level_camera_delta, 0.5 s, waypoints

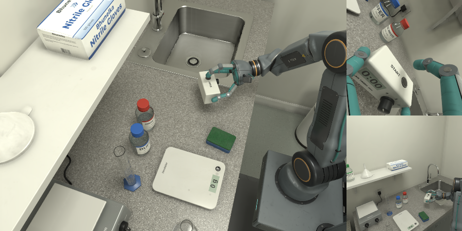R 132 722 633, -97 21 -15, -24 -49 84, 101, tips 0 -74 146, 24 13 144, -61 40 146. Camera 865, 0 83 55, 100 0 0

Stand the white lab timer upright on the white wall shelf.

R459306451501520498485t500517503i500500500m520473503
